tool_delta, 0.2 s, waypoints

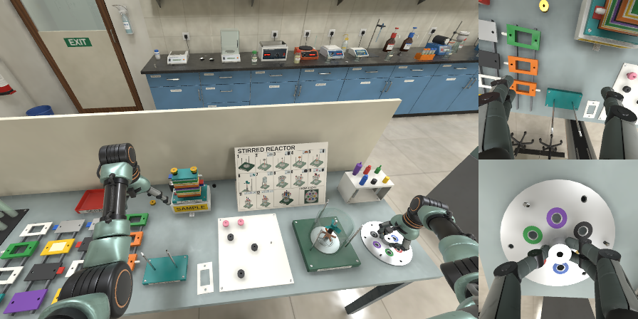R 600 774 366, -1 100 3, -27 -4 96, 20, tips 0 -19 144, 12 18 145, -12 19 146. L -333 592 405, 0 100 0, 98 0 21, 126, tips 0 75 145, 12 -74 147, -12 -74 147. Base. Head -12 42. Camera 795, 0 67 74, 100 0 0

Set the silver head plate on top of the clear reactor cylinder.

R501501485500500500485t500527486i500478491m500477491 L500499500 B500500500
